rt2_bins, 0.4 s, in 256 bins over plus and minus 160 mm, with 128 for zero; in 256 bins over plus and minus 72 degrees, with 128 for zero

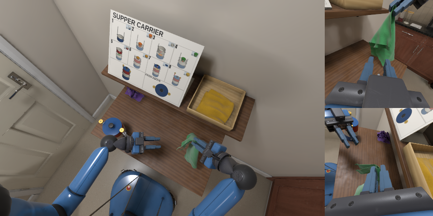R 487 -128 359, 32 70 -64, 89 0 45, 11. L 420 27 264, 50 -81 -31, -85 -53 0, 28. Base. Camera 293 -51 1037, 36 17 -92, 47 -88 2

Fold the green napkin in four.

0 128 128 128 128 128 128 236 128 128 128 128 128 128 178 128 128 128
